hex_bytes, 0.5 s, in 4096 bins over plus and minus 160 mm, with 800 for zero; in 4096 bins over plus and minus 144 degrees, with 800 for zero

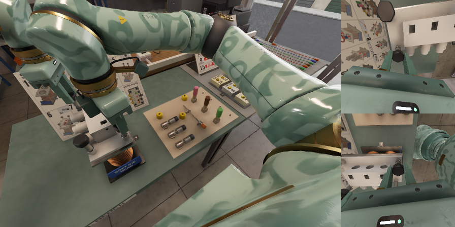R -131 273 194, 0 100 0, 71 0 -71, 29. L -312 273 303, 1 100 0, 22 0 -97, 29. Base. Camera 517, 0 76 65, 100 0 0

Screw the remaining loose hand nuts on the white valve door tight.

7FB8008027FA80386DD0181A80E8027FA80286AD21800800800
